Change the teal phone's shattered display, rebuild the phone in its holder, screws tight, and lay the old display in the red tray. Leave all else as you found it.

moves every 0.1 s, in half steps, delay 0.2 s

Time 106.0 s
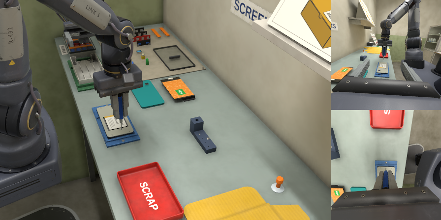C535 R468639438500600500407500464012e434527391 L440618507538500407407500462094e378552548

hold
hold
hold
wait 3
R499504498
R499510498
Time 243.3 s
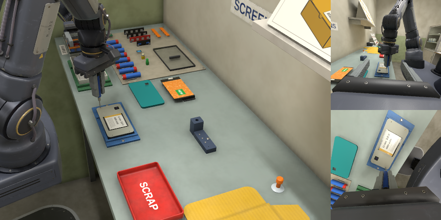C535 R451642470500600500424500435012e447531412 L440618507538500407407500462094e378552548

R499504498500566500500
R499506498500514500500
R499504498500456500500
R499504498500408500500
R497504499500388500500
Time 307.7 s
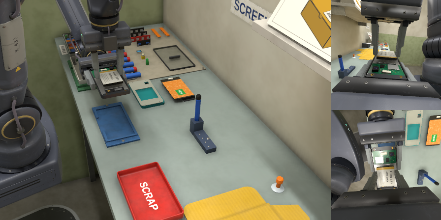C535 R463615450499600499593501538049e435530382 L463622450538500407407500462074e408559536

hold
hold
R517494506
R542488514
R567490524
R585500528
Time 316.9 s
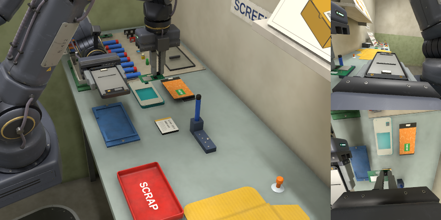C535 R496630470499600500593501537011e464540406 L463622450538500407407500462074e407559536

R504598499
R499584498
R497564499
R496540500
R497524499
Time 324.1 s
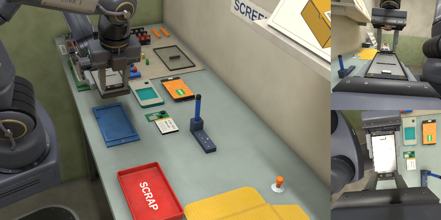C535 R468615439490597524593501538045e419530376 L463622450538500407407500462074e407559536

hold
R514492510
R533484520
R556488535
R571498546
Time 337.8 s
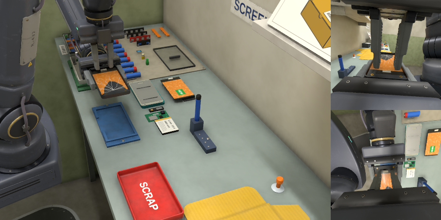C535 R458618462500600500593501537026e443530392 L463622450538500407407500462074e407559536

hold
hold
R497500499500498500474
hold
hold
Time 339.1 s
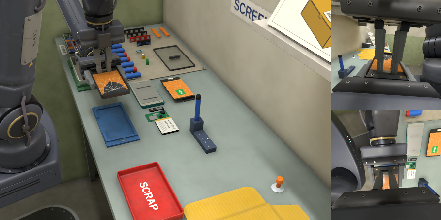C535 R458619462499600500592501538015e443530391 L463622450538500407407500462074e407559536

R525484437
R535492416
R538496409
R541498403
R542500401499502498500
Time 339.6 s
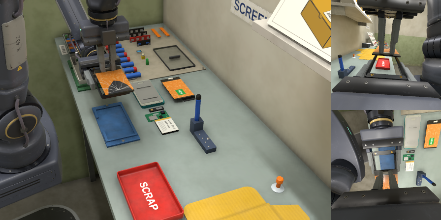C535 R465613448499600500592501538015e431530379 L463622450538500407407500462074e407559536

R539500404
R539498406
R541500405
R539506406
R537524411
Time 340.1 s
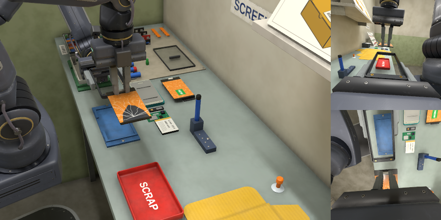C535 R476613421500600501593500537015e419531373 L463622450538500407407500462074e407559536

R534546421
R524572444
R512590470
R504598488
R499592498
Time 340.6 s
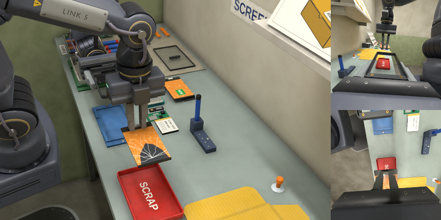C535 R485626401499600500593500537015e423530376 L463622450538500407407500462074e407559536

R496572501
R496548501
R496524500
hold
R498498501
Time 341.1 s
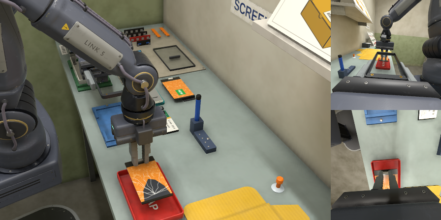C535 R486646400500600500593500537015e435530381 L463622450538500407407500462074e407559536

hold
hold
hold
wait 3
R499516498
R499534498
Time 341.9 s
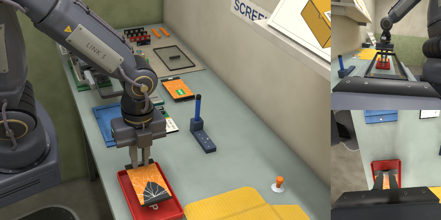C535 R486646401500600500593500537015e436530381 L463622450538500407407500462074e407559536

R499540498
R499538498
R499530498
R497520499
R497508499
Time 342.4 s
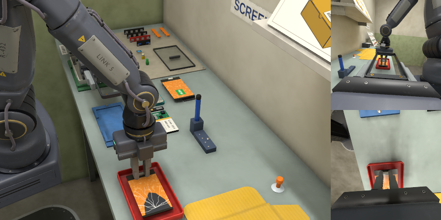C535 R486656400500600500593500537015e445532385 L463622450538500407407500462074e407559536

hold
hold
R498500501500500500518
hold
hold
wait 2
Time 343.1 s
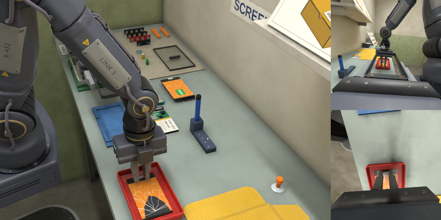C535 R486657400500600500593500537027e446533385 L463622450538500407407500462074e407559536

hold
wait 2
R497480499
R498460501
R497442503
R495432504
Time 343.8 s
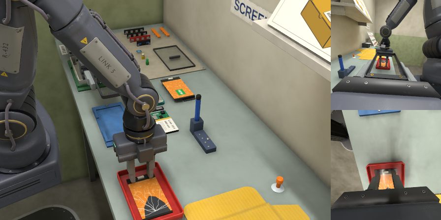C535 R486653400500600500593500537033e442531384 L463622450538500407407500462074e407559536

R496422506
R495416510
R493414511
R490414514500500500524
R475420535
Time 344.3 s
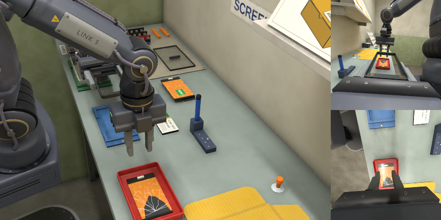C535 R485632402500600500593500537033e425530377 L463622450538500407407500462074e407559536

R460430558500500500540
R451436574500498500540
R451446580501500502535
R453456590501500502500
R459470595500500500507
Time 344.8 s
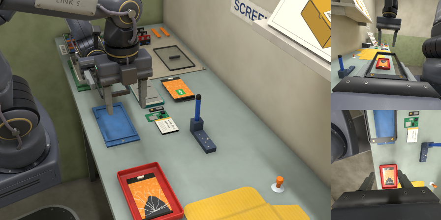C535 R475613418500600500593500538078e417531371 L463622450538500407407500462074e407559536

R461484600
R465494594501500502500
R473498576
R483500551
R491500527
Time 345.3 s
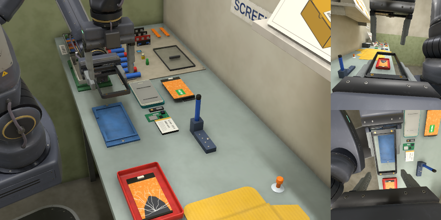C535 R466608443500600499593501537085e429530377 L463622450538500407407500462074e407559536

hold
hold
hold
hold
hold
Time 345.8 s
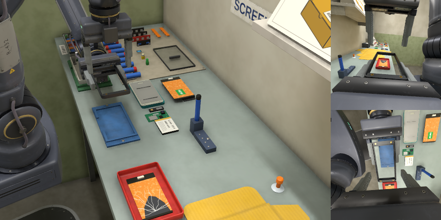C535 R465609446500600500593501538085e431530379 L463622450538500407407500462074e407559536

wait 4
R497524499
R497546499
R497548499
R497534499
R497518499
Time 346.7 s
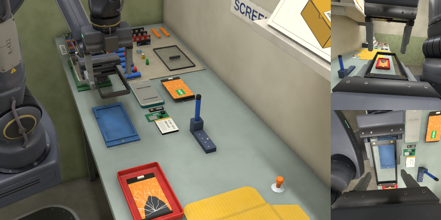C535 R465616446500600500593501538085e433530381 L463622450538500407407500462074e407559536

R497506499
hold
R498498501500500500493
hold
hold
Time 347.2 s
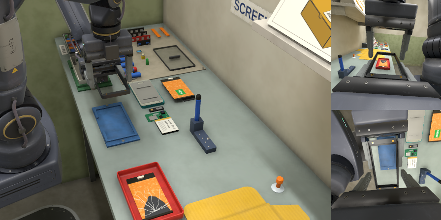C535 R465619446499600500593501538085e434530381 L463622450538500407407500462074e407559536

hold
hold
R497498499500500500493
hold
R497500499500500500493
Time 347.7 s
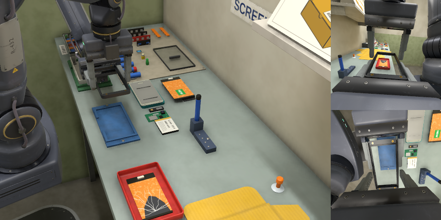C535 R465619446499600500593501538073e434530381 L463622450538500407407500462074e407559536

hold
R497500499500500500493
R499498498500500500504
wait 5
L498500501500500500520
hold
hold
hold
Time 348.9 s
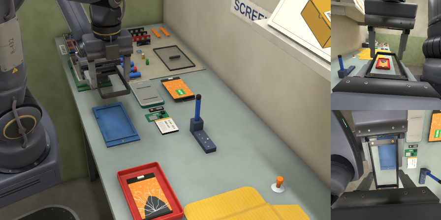C535 R465619446499600500593501538073e434530381 L463622450538500407407500462074e408559536

hold
L497498499
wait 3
L483496534
L469494570
L461494589
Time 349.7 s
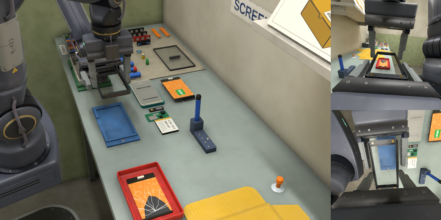C535 R465619446499600500593501538073e434530381 L463622451538500407407500462094e405558537

R496502501 L459494595
R498518501 L458492597
R498538501 L458492597
R498558505 L458494599e453488511
R498574511501500502500 L458494599e459490509
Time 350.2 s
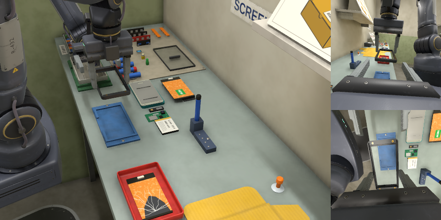C535 R465622446499600499593501538073e436530383 L452620476538500408408500462094e389553544

R497582516501500504500 L459492597
R496582519502500506500 L461492594
R498576518 L467494572
R499570513501500504500 L478496549
R498550507e544518532 L490496523
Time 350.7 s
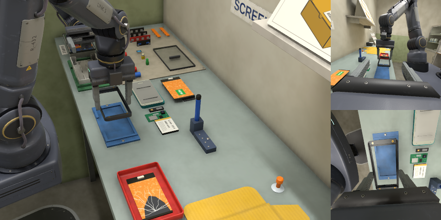C535 R465643451496600500593504538073e451533396 L442618503538500408408500462094e378552547

R499532503
R497522499
R497514499
L499500498
R499500498
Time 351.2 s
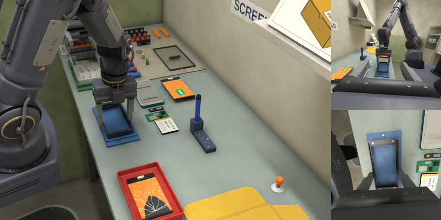C535 R464654452494600500593505538073e459536402 L440618508538500407407500462094e378552547

R503500497
R505500496
R505498496
hold
R501500497500500496500
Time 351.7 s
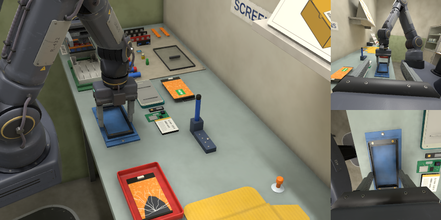C535 R465655452494600500592505538073e459536402 L440618508538500407407500462094e378552548

R499504498500500494500
R499504498499500492500
R499504498500500494500
R497502499
R496502500499500498500
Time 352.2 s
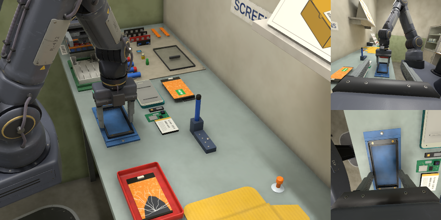C535 R465656452499600500593501537073e458536404 L440618508538500407407500462094e378552548

hold
hold
hold
R499500498502500499511
hold
hold
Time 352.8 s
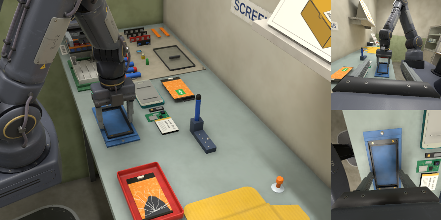C535 R465656452500600500593500537073e458536404 L440618508538500407407500462094e378552548

hold
hold
hold
R497490499
R500480500
R508468510
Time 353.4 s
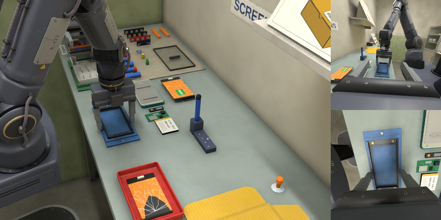C535 R465656452500600500593500537084e457535404 L440618508538500407407500462094e378552548

R518460525500500500494
R538464550
R555474573500500500493
R564486585
R568494590500500500493
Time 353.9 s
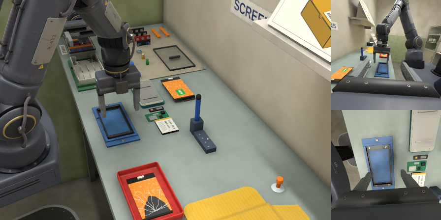C535 R471647460500600500593500537077e459536406 L440618507538500407407500462094e378552548

R567498588
R568498590502500499493
R565498589
R568500590501500497493
R566500584
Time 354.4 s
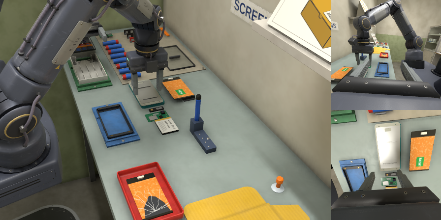C535 R490646485499600500593501537063e471547424 L440618508538500407407500462094e378552548

R559498576499500498493
R546498560
R532498539502500499493
R518498519
R504498505502500499493
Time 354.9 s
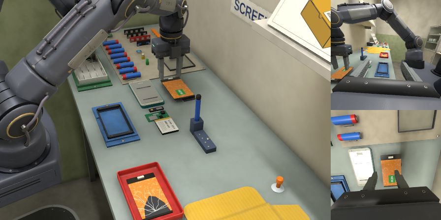C535 R505646506500600499593501537043e476560439 L440618508538500407407500462094e378552547

hold
R499498498500500500492
hold
hold
hold
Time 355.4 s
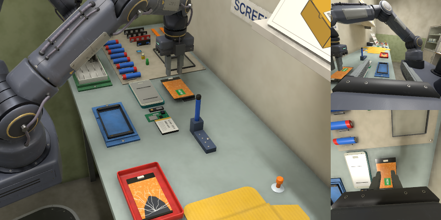C535 R507646507499600500593501537027e476561440 L440618508538500407407500462094e378552547

hold
R499498496
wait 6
R495510510
R490524525501500497500
R490532530
R490530525
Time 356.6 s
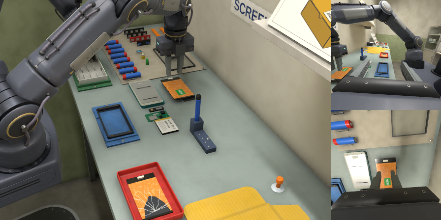C535 R506648509500600500593501537027e476563442 L440618507538500407407500462094e378552548

R494526513
R497518503
hold
R499502496
R499500496500500500473
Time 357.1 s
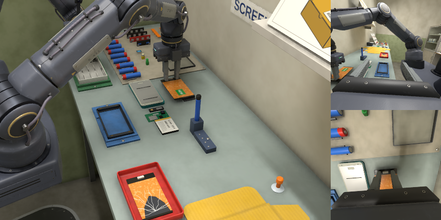C535 R504655514501600500593499537027e476567446 L440618508538500407407500462094e378552548

R499498498
hold
hold
hold
hold
hold
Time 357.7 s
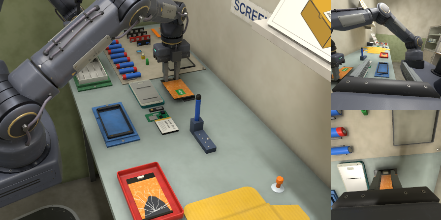C535 R504655514501600500593500537020e476567446 L440618508538500407407500462094e378552548

hold
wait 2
R499490498
R497480497
R489468489
R478464476
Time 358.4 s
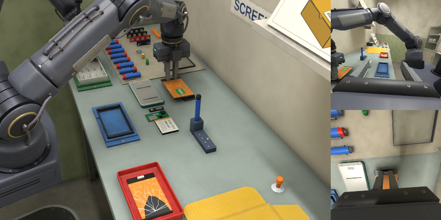C535 R504653514500600500593500537015e476566446 L440618508538500407407500462094e378552548

R455472455
R435482437
R425490426
R422494423
R422498423
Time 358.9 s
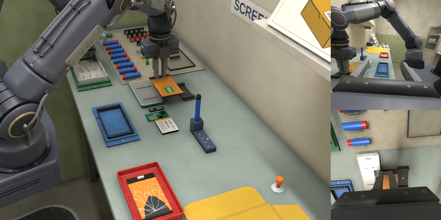C535 R491647501501600500593499537015e471552434 L440618508538500407407500462094e378552548

R422500425
R422500423
R422502425
R426508428e477476457
R433516436e482482468
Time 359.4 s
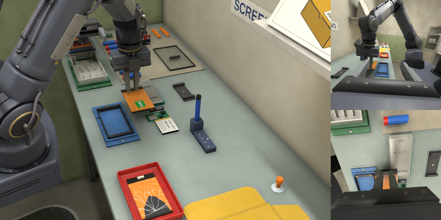C535 R470647480501600500593499537015e461539419 L440618508538500407407500462094e378552548

R450516453
R466512468
R483508483
R495502493
hold
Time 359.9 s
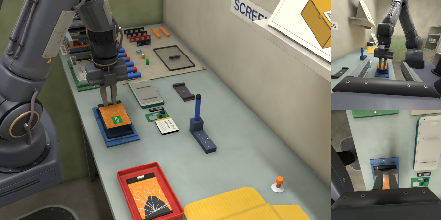C535 R458651469501600500593499537015e458536414 L440618508538500407407500462094e378552548

hold
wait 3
R498506494495500504500
R499512492490498508500
R500514494
R501510497
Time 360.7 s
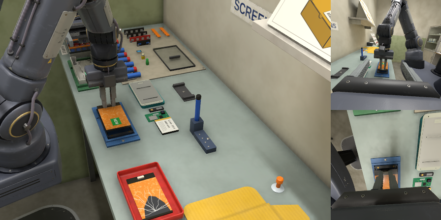C535 R458653468497600496593504538015e459537416 L440618508538500407407500462094e378552548

R499506496
R499502498
R501500502
R501498504
R501498502
